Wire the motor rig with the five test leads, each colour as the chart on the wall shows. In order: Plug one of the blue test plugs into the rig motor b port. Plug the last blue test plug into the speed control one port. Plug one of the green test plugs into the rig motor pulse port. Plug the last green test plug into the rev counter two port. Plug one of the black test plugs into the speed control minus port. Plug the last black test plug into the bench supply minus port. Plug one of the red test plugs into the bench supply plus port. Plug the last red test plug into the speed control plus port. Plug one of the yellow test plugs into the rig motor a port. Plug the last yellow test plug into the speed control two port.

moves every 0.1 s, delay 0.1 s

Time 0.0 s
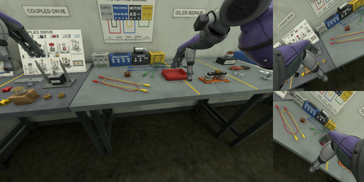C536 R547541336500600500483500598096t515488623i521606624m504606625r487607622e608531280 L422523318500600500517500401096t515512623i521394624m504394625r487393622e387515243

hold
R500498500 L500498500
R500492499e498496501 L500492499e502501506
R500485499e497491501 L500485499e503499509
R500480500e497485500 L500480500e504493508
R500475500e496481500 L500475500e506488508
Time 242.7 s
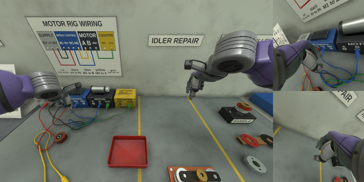C536 R562564329500600500534500594026t515526624i523567625m506567625r490540566e618522266 L418589331500600500561500421024t515473624i524434625m506434625r490460566e389523252

L520499483499528499500
L520499483499527499500
L520499483500527499500e493501483
L521500483500529500500e493500483
L520500483500529500500e495501486
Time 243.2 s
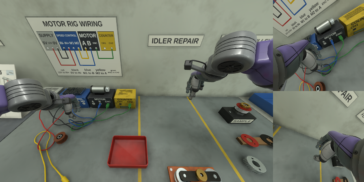C536 R562565329500600500534500594026t515526624i523567625m506567625r490540566e618522266 L430589322500600500513500401024t515473624i524434625m506434625r490460566e383525242

L520501483500528500500e495502487
L519500485500528499500e497502491
L519501485499529499500e499500495
L518501485500528500500
L516501486500526500500
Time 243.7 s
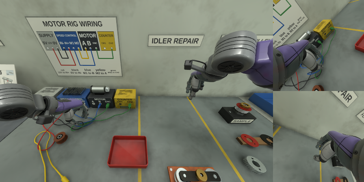C536 R562564329500600500534500594026t515526624i523567625m506567625r490540566e618522266 L440589313500600500460500408024t515473624i524434625m506434625r490460566e381525236

L515501487500523500500
L511501491500516500500
L505501496
hold
hold
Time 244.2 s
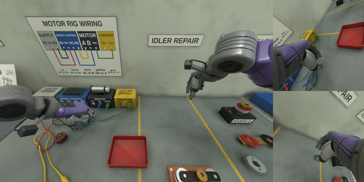C536 R562564329500600500534500594026t515526624i523567625m506567625r490540566e618522266 L447589308500600501432500427024t515473624i524434625m506434625r490460566e381525236

L500500500 B496500505
B484498519
L500500499500501500500 B468494537
L501498496 B456491550
B452491555
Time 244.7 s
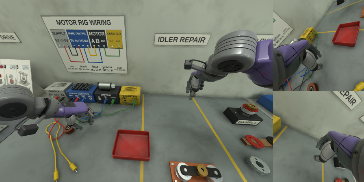C536 R562564329501600499534500594026t515526624i523567625m506567625r490540566e619522265 L447589307500600500432500427024t515473624i524434625m506434625r490460566e382525241

B458492549
B470495535
B486498517
hold
hold
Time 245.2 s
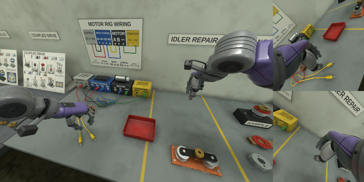C536 R562564329500600500534500594026t515526624i523567625m506567625r490540566e618522267 L447589308500600501432501427024t515473624i524434625m506434625r490460566e381525237

hold
hold
hold
hold
hold
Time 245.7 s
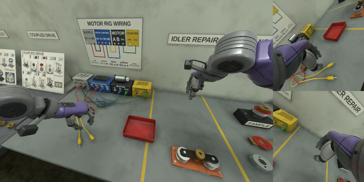C536 R562564329500600500534500594026t515526624i523567625m506567625r490540566e618522266 L447589308500600500432500427024t515473624i524434625m506434625r490460566e381525237

hold
hold
hold
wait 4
L501514499500499500500
L502528497
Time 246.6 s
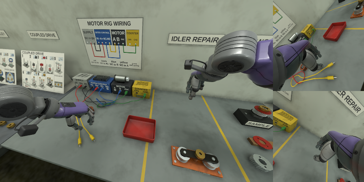C536 R562564329500600500534500594026t515526624i523567625m506567625r490540566e618522266 L447590308500600500432500427024t515473624i524434625m506434625r490460566e381525236

L502535497500499500500
L501536498
L501528499
L501520499e502505506
L500511500
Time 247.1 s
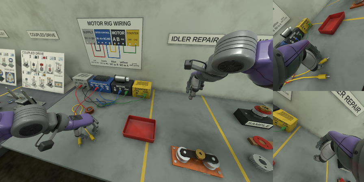C536 R562564329500600500534500594026t515526624i523567625m506567625r490540566e618522266 L448607307500600500433500426024t515473624i524434625m506434625r490460566e382531240

L500506500
L500503500
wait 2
Lt500495500i500505500m500505500
hold
Li500506500m500505500
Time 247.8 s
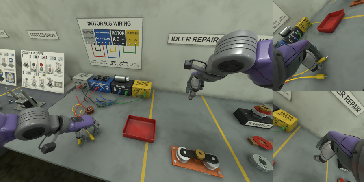C536 R562564329500600500534500594026t515526624i523567625m506567625r490540566e618522266 L448609307500600500433500426023t515473624i524434626m506435625r490460566e382532241

Lt500495500i500506500m500505500
Lt500495500i500506500m500505500
Lt500494500i500506500m500505500
Lt500492500i500506500m500505500
Lt500491499i500506500m500505500
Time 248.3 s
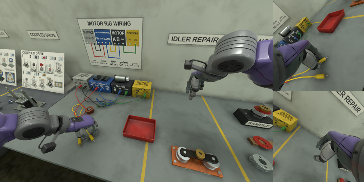C536 R562564329500600500534500594026t515526624i523567625m506567625r490540566e618522266 L448608307500600500433500426011t515470625i524444626m506444625r490460566e382532241

Lt500493498i499503499m500501499
Lt501490496i498504497m500501498r500500499
Lt502486495i498506496m500503497r500500497
Lt502484495i498507496m500504498
Lt502487496r500500497
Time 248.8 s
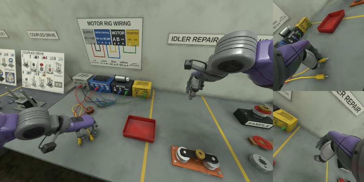C536 R562564329500600500534500594026t515526624i523567625m506567625r490540566e618522266 L448608307500600500433500426006t514467625i524445626m506446625r490460565e382532241

Lt502486496r500500497
L499501500
L499498500r500500497
L498490500500498500500
L498480501500497500500r500499497
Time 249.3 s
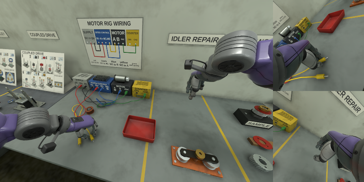C536 R562564329500600500534500594026t515526624i523567625m506567625r490540566e618522266 L448608307500600500433500426006t514466624i524444626m507445625r490460560e382532241

L497474502500490500500
L496472502500480500500
L494475504500473500500r500499499
L493479504500470500500e500493501
L493483504500470500500
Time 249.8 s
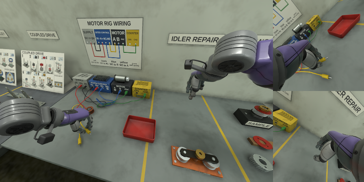C536 R562564329500600500534500594026t515526624i523567625m506567625r490540566e618522266 L445596308500600500456500410006t514466624i524444626m507445625r490459557e381529236

L493486505500470500500r500499499
L492489505500470500500
L492491505500470500500
L492492505500470500500e510491520
L493493505500470500500
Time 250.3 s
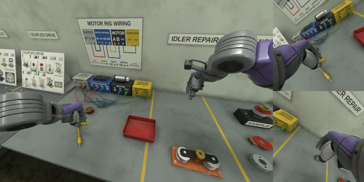C536 R562564329500600500534500594026t515526624i523567625m506567625r490540566e618522266 L441588310500600500511500401006t514466624i524444626m507445625r490457556e383526242

L492494505500470500500
L492495505499470500500
L492496505500470500500e513493522
L492497505500469500500e516492523
L492497505500470500500
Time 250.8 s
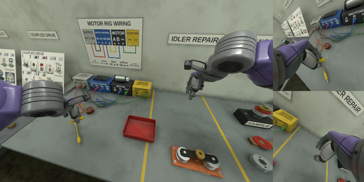C536 R562564329500600500534500594026t515526624i523567625m506567625r490540566e618522266 L437585313500600500562500422006t514466624i524445626m507445625r490457556e389523253

L492498505500470500500
L492498505500470500500
L493500504499470501500e517494519
L494500504499471501500e518486517
L494499505500473500500e518483514
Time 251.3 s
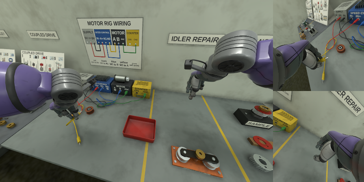C536 R562564329500600500534500594026t515526624i523567625m506567625r490540566e618522266 L433584315500600500595500468006t514466624i524445626m507445625r490457556e398521264

L494500503500479500500
L497500501500490500500
hold
hold
hold
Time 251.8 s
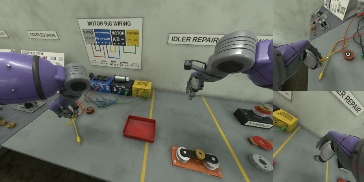C536 R562564329500600500534500594026t515526624i523567625m506567625r490540566e618522266 L431584317500600500600500497006t514466624i524445626m507445625r490457556e402517268

B504499495
B516495481
B530489463
B541485449
B543484447
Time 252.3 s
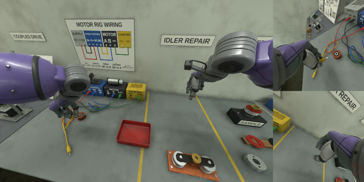C536 R562564329501600500534500594026t515526624i523567625m506567625r490540566e617522266 L431584317500600500600500497006t514466624i524444626m507445625r490457556e401517264

B539485451
B527490466
B512496485
hold
hold
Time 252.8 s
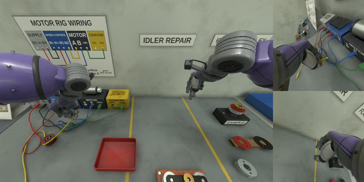C536 R562565329500600499534501594026t515526624i523567625m506567625r490540566e618522265 L430584316500600499600500497006t514466624i524444626m507445625r490457556e402517267

hold
hold
hold
hold
hold
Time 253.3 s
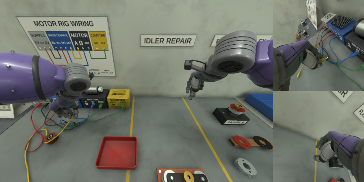C536 R562564329500600500534500594026t515526624i523567625m506567625r490540566e618522266 L431584317500600500600500497006t514466624i524444626m507445625r490457556e402517267

hold
hold
hold
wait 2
L497507508500499500500
L494515516500497500500
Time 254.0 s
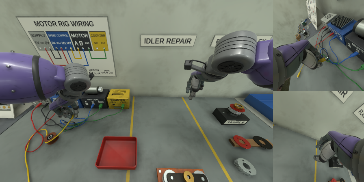C536 R562564329500600500534500594026t515526624i523567625m506567625r490540566e618522266 L431584317500600500600500497006t514466624i524444626m507445625r490457556e402517268

L492522523500496500500
L491524526500495500500
L491523526500495500500
L492521525501496500500
L495515523
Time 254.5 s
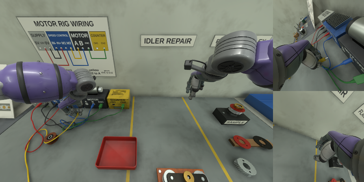C536 R562564329500600500534500594026t515526624i523567625m506567625r490540566e618522266 L426595329500600499600500505006t514466624i524444626m507445625r490457556e408525274

L497510521e514506511
L499504518
L501501515
L501500512
L500500509
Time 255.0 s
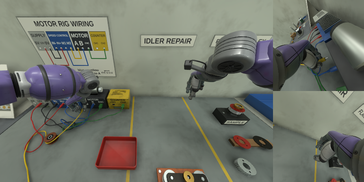C536 R562564329500600500534500594026t515526624i523567625m506567625r490540566e618522266 L425600339501600500600499506006t514466624i524444626m507445625r490457556e414528279

L500500507
L500500506
L500500505
L500500504
hold
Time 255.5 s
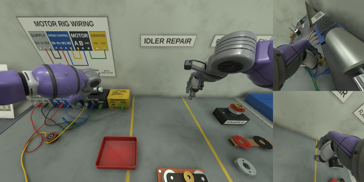C536 R562564329500600500534500594026t515526624i523567625m506567625r490540566e618522266 L425600343500600500600500506006t513466624i524445626m507445625r490457556e417529281

hold
L501499499
L501499496500499500500
L501500496498497501500
L500501498496496501500t502489497i499507498
